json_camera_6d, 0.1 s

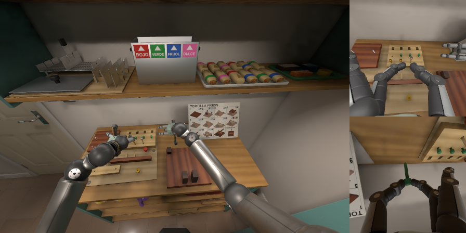R -30 87 827, -25 8 97, -96 14 -26, 8, tips 0 -13 144, 23 84 143, 0 13 146, -23 78 145. L -270 117 659, -1 -11 99, 100 0 1, 7, tips 0 14 145, 23 -103 129, 0 -11 147, -23 -100 131. Base. Head 0 41. Camera 797, 0 -75 -66
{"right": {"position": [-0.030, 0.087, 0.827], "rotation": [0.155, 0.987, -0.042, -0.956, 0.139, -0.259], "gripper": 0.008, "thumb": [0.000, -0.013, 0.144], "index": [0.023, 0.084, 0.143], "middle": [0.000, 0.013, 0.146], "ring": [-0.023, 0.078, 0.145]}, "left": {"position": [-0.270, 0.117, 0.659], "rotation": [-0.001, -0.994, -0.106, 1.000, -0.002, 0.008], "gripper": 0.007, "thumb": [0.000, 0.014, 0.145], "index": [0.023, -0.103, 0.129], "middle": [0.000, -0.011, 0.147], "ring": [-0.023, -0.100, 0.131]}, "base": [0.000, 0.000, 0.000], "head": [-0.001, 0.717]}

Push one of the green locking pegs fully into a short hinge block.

{"right": {"position": [-0.030, 0.087, 0.827], "rotation": [0.153, 0.987, -0.038, -0.956, 0.138, -0.260], "gripper": 0.000, "thumb": [0.000, 0.011, 0.130], "index": [0.023, 0.088, 0.140], "middle": [0.000, -0.027, 0.118], "ring": [-0.023, 0.078, 0.146]}, "left": {"position": [-0.270, 0.117, 0.659], "rotation": [0.003, -0.994, -0.105, 1.000, 0.003, 0.001], "gripper": 0.007, "thumb": [0.000, 0.014, 0.145], "index": [0.023, -0.102, 0.129], "middle": [0.000, -0.012, 0.147], "ring": [-0.023, -0.102, 0.129]}, "base": [0.000, 0.000, 0.000], "head": [-0.001, 0.717]}
